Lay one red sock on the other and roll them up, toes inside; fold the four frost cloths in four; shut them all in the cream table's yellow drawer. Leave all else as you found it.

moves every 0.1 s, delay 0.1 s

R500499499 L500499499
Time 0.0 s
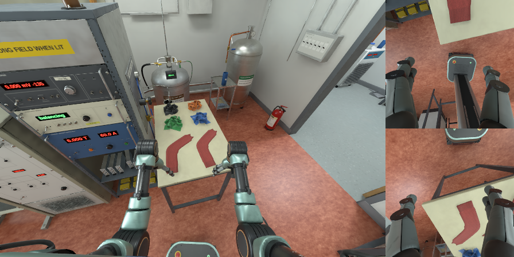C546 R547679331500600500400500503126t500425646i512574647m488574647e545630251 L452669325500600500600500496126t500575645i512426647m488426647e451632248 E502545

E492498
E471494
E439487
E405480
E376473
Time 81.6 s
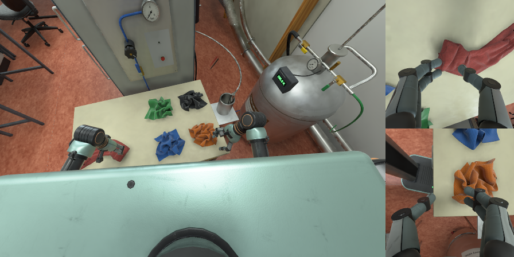C566 R532666299458590493468493594054t500464645i512535647m488536647e566625226 L394672289486599501402486510031t500525646i512477646m488477647e391608210 E496566

L510510495500513500500t500498500i500501500m500501500
L510513495500516500500t500495499i500503499m500503499
L509515495500517500500t500499500i500502500m500501500
L508515496500517500500t500496498i500503499m500504499
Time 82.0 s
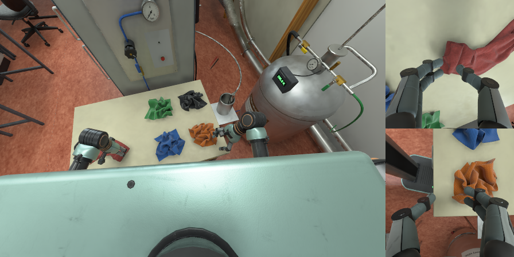C566 R533666299458590493468493594054t500464645i512535647m488536647e566625226 L397676288487599503405486526023t500520645i512480646m488481646e395610208 E496566

L505515497500514500500t500501501i500501501m500500501
L502515498500510500500t500497500i500501500m500502500
L501516499500506499500t500494499i500504499m500504499
L500516500t500501500i500500501m500499500
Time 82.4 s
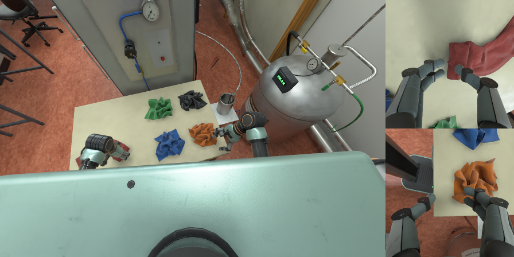C566 R532666299458590493468493594054t500464645i512535647m488536647e566625226 L399683287488599506412487545019t500518645i512482646m488482647e400613206 E496566

L500513500i500499501
L500509500
Lt500503501i500499500
hold
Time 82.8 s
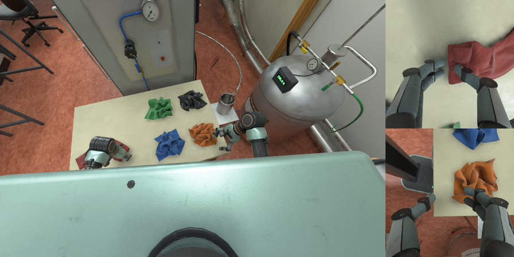C566 R532666299458590493468493594054t500464645i512535647m488536647e566625226 L399689287489599506413487547018t500517644i512482647m488482646e403614206 E496566

L500501499t500504502
Lt500504502
Lt500499501i500505500m500504500
L498501500502500504500t500497501
L497501501504499508500t500496501i500505500m500505500
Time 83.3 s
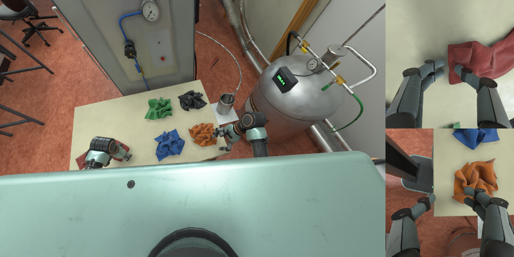C566 R532666300458590493468493594054t500464645i512535647m488536647e565625226 L399689288488599506413486547016t500517645i512484647m488483646e403614206 E496566

L497501501505499510500t500496501i500505500m500505500
L498501500506500510500t500496501i500505500m500505500
L499500499506500510500t500496501i500506500m500505500
L499500499506500511500t500496500i500506499m500505500
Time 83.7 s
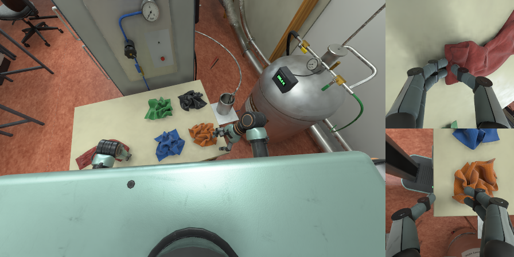C566 R532666300458590493468493594054t500464645i512535647m488536647e565625226 L398689288475596514416471545005t500510645i512489647m488489647e409616203 E496566

L499501500505500511500t500495500i500507499m500505500
L500501499505500510500t500495500i500507499m500505500
L501500499504500506500t500497500m500506500
Lt500500499i500508499m500506499
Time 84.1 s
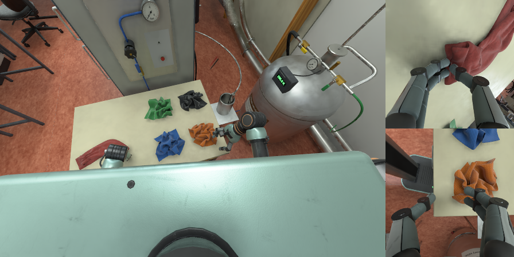C566 R532666300458590493468493594054t500464645i512535647m488536647e565625226 L397689289462590521421457543000t500508647i512492648m488493647e419618199 E496566

L499500499500500501500t500496499i500504499m500502499
Lt500487494i500510495m500508496
Lt500477489i500516492m500514493
Lt500473484i500521488m500519490
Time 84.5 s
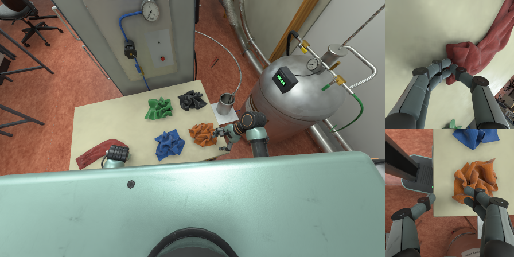C566 R532666300458590493468493594054t500464645i512535647m488536647e566625226 L397689288461589521421455542000t500508647i512494648m488496647e421618199 E496566

hold
Li500516491
hold
L500500500
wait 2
L501495499
L501490499
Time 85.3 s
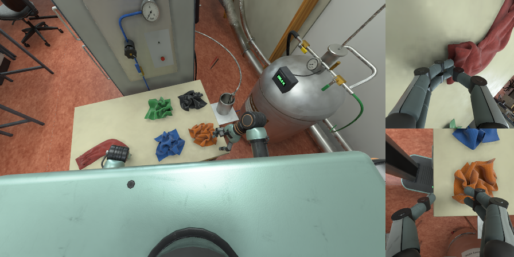C566 R532666300458590493468493594054t500464645i512535647m488536647e565625226 L397689288461589521421455542000t500502644i512499645m488498646e421618199 E496566

L501487499
L501486499t500482489
L501490499
hold
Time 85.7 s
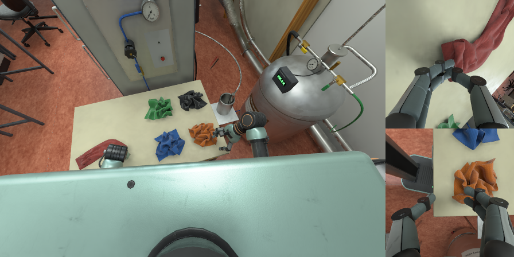C566 R532666299458590493468493594054t500464645i512535647m488536647e566625226 L398684288461590521421455542000t500500643i512501645m488500645e420617198 E496566

hold
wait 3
L499500500
hold
hold
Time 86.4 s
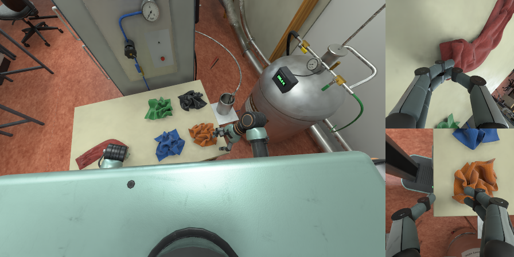C566 R532666300458590493468493594054t500464645i512535647m488536647e565625226 L398684288461589521421455542000t500500643i512501645m488500645e419617198 E496566

hold
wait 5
L500497500500496497500t500486491i500510494m500510494
L499494501499491495500t500504498i500494499m500494499
L498491502498487492500t500521502i500481501m500480501
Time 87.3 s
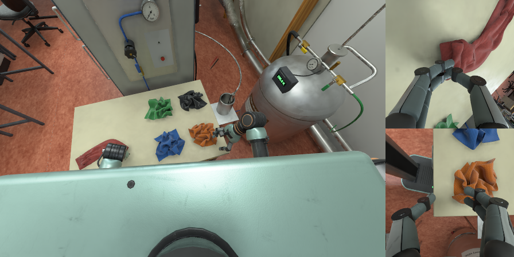C566 R532666300458590493468493594054t500464645i512535647m488536647e565625226 L397683288462590519419457540000t500500643i512500645m488500645e418617198 E496566

L498491502497486490500t500527503i500475502m500474502
L498491503497485489500
L497492502497484489500t500517501i500483501m500484501
L497493502497484489500
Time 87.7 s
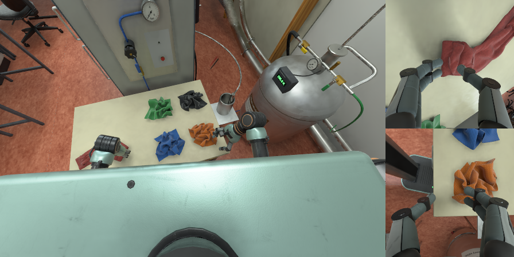C566 R532666299458590493468493594054t500464645i512535647m488536647e566625226 L397680289472596509407471523032t500525645i512477647m488476646e410617204 E496566

L497494502497484490500i500494500
L498496501498483492500
L498497501500481494500
L498498501501481496500
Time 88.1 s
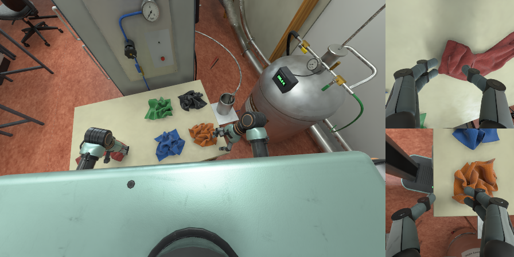C566 R533666299458590493468493594054t500464645i512535647m488536647e566625226 L396678290483599501401483501046t500532645i512470647m488469646e400614210 E496566

L498498501502481497500
L498498500502481498500
L499499500502481498500
L499499500501481497500
